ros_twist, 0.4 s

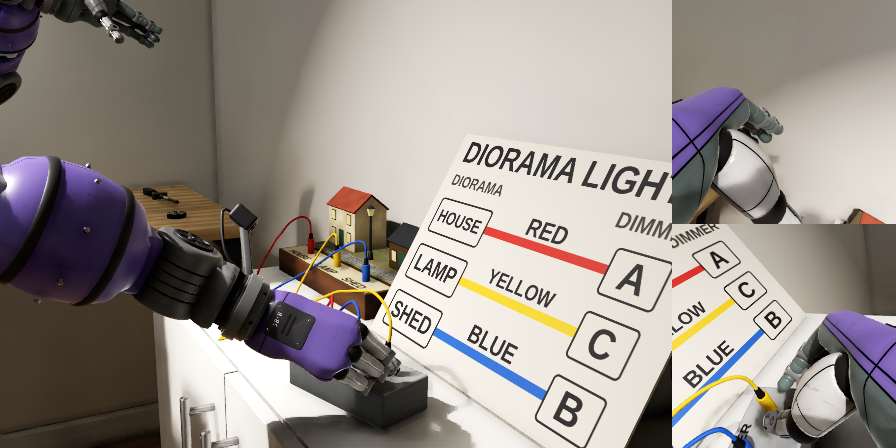R 544 -590 862, 77 19 -60, 24 -97 0, 11, tips 15 28 124, 15 66 125, 6 43 74, -10 40 66. L 517 139 1211, 59 -54 -60, -74 -66 -13, 96, tips 15 12 123, 21 -106 124, 4 -106 125, -13 -107 122. Base. Camera 163 -1159 1159, 49 84 -22, 86 -51 0

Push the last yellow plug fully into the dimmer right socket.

right_twist: {linear: {x: 0.025, y: 0.006, z: -0.005}, angular: {x: 0.00, y: 0.00, z: 0.00}}
right_gripper: {position: 0.012}
right_thumb: {thumb_x: 0.000, thumb_y: 0.000, thumb_z: 0.000}
right_index: {index_x: 0.000, index_y: 0.000, index_z: 0.000}
right_middle: {middle_x: 0.000, middle_y: 0.000, middle_z: 0.000}
right_ring: {ring_x: 0.000, ring_y: 0.000, ring_z: 0.000}
left_twist: {linear: {x: 0.000, y: 0.000, z: 0.000}, angular: {x: 0.00, y: 0.00, z: 0.00}}
left_gripper: {position: 0.096}
left_thumb: {thumb_x: 0.000, thumb_y: 0.000, thumb_z: 0.000}
left_index: {index_x: 0.000, index_y: 0.000, index_z: 0.000}
left_middle: {middle_x: 0.000, middle_y: 0.000, middle_z: 0.000}
left_ring: {ring_x: 0.000, ring_y: 0.000, ring_z: 0.000}
cmd_vel: {linear: {x: 0.000, y: 0.000}, angular: {z: 0.000}}
